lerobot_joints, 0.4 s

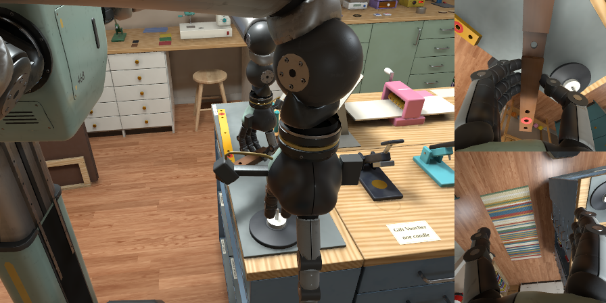R joints 146 53 -143 109 -76 26 44, 484 -382 1204, 0 -1 -100, 0 100 -1, 126, tips 0 -75 145, 23 74 147, 0 74 147, -23 74 147. L joints 98 30 -114 106 -70 1 -61, 490 142 1005, 0 1 -100, 69 -73 -1, 24, tips 0 22 144, 23 -19 146, 0 -20 147, -23 -20 146. Torso joints 869. Base. Camera 401 -687 1544, 0 84 -54, 100 -1 -2
{"right_j1.pos": 145.7, "right_j2.pos": 52.8, "right_j3.pos": -143.4, "right_j4.pos": 109.0, "right_j5.pos": -76.0, "right_j6.pos": 26.1, "right_j7.pos": 44.3, "right_grip.pos": 100, "right_thumb_x.pos": 0.0, "right_thumb_y.pos": -75.3, "right_thumb_z.pos": 145.1, "right_index_x.pos": 23.0, "right_index_y.pos": 73.7, "right_index_z.pos": 146.7, "right_middle_x.pos": 0.0, "right_middle_y.pos": 73.7, "right_middle_z.pos": 146.7, "right_ring_x.pos": -23.0, "right_ring_y.pos": 73.6, "right_ring_z.pos": 146.7, "left_j1.pos": 98.4, "left_j2.pos": 29.7, "left_j3.pos": -114.1, "left_j4.pos": 106.1, "left_j5.pos": -69.5, "left_j6.pos": 1.4, "left_j7.pos": -61.4, "left_grip.pos": 19, "left_thumb_x.pos": 0.0, "left_thumb_y.pos": 21.7, "left_thumb_z.pos": 144.2, "left_index_x.pos": 23.0, "left_index_y.pos": -19.5, "left_index_z.pos": 146.4, "left_middle_x.pos": 0.0, "left_middle_y.pos": -19.5, "left_middle_z.pos": 146.6, "left_ring_x.pos": -23.0, "left_ring_y.pos": -19.7, "left_ring_z.pos": 146.2, "t1.pos": 869.5, "forward.pos": 0.0, "left.pos": 0.0, "turn_left.pos": 0.0}

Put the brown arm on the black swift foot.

{"right_j1.pos": 145.8, "right_j2.pos": 52.9, "right_j3.pos": -143.4, "right_j4.pos": 109.0, "right_j5.pos": -76.0, "right_j6.pos": 26.2, "right_j7.pos": 44.3, "right_grip.pos": 100, "right_thumb_x.pos": 0.0, "right_thumb_y.pos": -75.3, "right_thumb_z.pos": 145.1, "right_index_x.pos": 23.0, "right_index_y.pos": 73.6, "right_index_z.pos": 146.8, "right_middle_x.pos": 0.0, "right_middle_y.pos": 73.6, "right_middle_z.pos": 146.8, "right_ring_x.pos": -23.0, "right_ring_y.pos": 73.6, "right_ring_z.pos": 146.8, "left_j1.pos": 96.9, "left_j2.pos": 16.7, "left_j3.pos": -112.7, "left_j4.pos": 101.1, "left_j5.pos": -68.8, "left_j6.pos": 2.2, "left_j7.pos": -70.0, "left_grip.pos": 7, "left_thumb_x.pos": 0.0, "left_thumb_y.pos": -9.6, "left_thumb_z.pos": 128.1, "left_index_x.pos": 23.0, "left_index_y.pos": -1.9, "left_index_z.pos": 139.8, "left_middle_x.pos": 0.0, "left_middle_y.pos": -0.5, "left_middle_z.pos": 139.6, "left_ring_x.pos": -23.0, "left_ring_y.pos": -2.3, "left_ring_z.pos": 139.7, "t1.pos": 869.1, "forward.pos": 0.1, "left.pos": 0.0, "turn_left.pos": 0.0}
